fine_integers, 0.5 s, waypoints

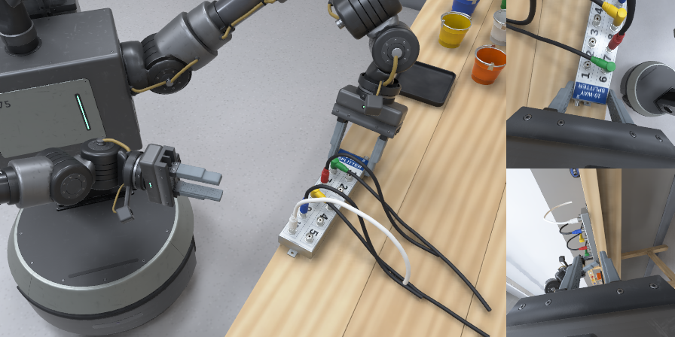R 427 285 812, 51 86 0, 0 0 -100, 34. L 442 530 819, 28 -32 -90, -75 -66 0, 60. Camera 966 196 1497, -62 18 -76, 28 96 0
42670,28486,81191,-15321,4217,-4186,3380,44240,52977,81905,26462,-11885,5919,5962

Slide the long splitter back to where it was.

42637,28313,81216,-15321,4214,-4193,3380,49660,58011,81776,25395,-13555,5666,4966
